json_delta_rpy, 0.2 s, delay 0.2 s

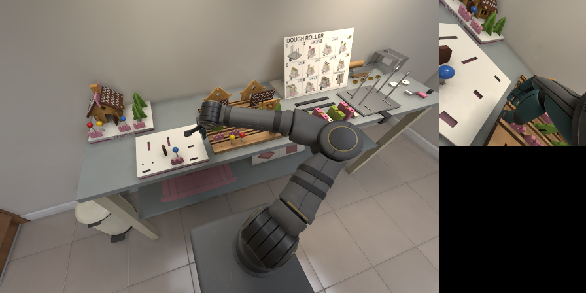R 480 53 951, -1 0 -100, 100 -1 -1, 22, tips 13 22 104, 18 56 106, 4 56 105. Base. Head -18 52. Camera 11 135 1471, 59 -19 -79, -31 -95 0

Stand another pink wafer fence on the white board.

{"arm": {"position": {"x": 3.6, "y": -16.2, "z": -8.0}, "grip": 0.21, "thumb": {"thumb_x": -0.4, "thumb_y": -2.2, "thumb_z": 0.9}, "index": {"index_x": 0.3, "index_y": -0.2, "index_z": 0.8}, "middle": {"middle_x": 0.0, "middle_y": -0.6, "middle_z": 0.8}}}
